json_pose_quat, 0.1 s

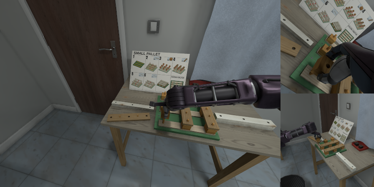R 494 -126 90, 0 0 -100, 98 -19 0, 35, tips 13 15 104, 20 62 105, 6 62 105, -9 36 47, -18 35 43. Base. Camera 137 -2 488, 79 0 -62, 0 -100 0
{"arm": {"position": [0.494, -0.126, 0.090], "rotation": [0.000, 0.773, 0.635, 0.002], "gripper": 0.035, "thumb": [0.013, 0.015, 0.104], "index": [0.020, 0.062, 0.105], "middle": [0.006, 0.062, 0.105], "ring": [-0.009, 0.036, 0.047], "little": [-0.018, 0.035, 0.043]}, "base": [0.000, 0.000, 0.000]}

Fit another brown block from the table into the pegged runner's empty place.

{"arm": {"position": [0.494, -0.126, 0.084], "gripper": 0.020, "thumb": [0.015, 0.036, 0.099], "index": [0.019, 0.051, 0.103], "middle": [0.005, 0.051, 0.102]}}
